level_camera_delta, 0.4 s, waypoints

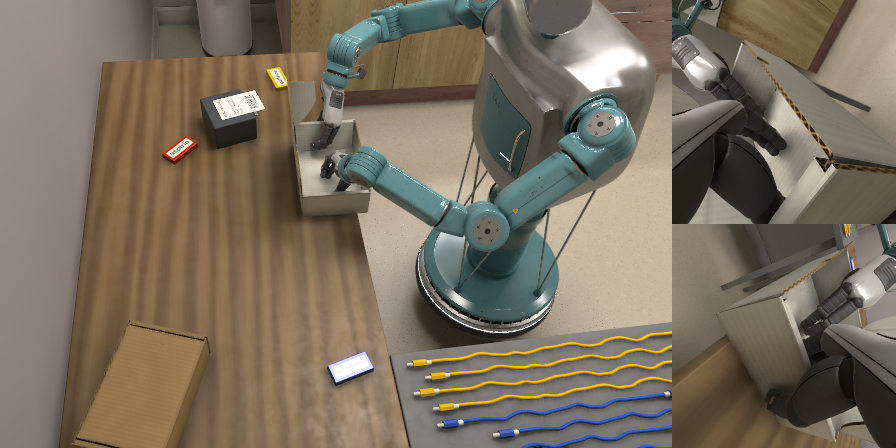R 16 1128 1176, -46 88 5, 17 14 -98, 23, tips 19 43 121, 21 83 126, 4 78 126. L 53 1143 1009, -36 93 -2, 11 2 -99, 68, tips 11 -5 124, 17 -87 124, 4 -89 125. Base. Camera 1940, 5 79 62, 100 -6 0

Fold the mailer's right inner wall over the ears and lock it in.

R497504502501501500477t505532481i500487500m500487498 L502518498498501497500t504499500i504500501m500501500 B500500500
